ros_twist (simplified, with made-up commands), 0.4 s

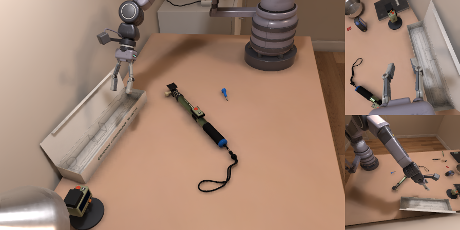R 513 -420 949, 61 -10 -79, -17 -99 -1, 38. Camera 1085 -83 1406, -70 -24 -67, -24 97 -10

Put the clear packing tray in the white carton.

twist: {linear: {x: -0.001, y: 0.032, z: 0.009}, angular: {x: 0.01, y: 0.01, z: -0.01}}
gripper: {position: 0.091}
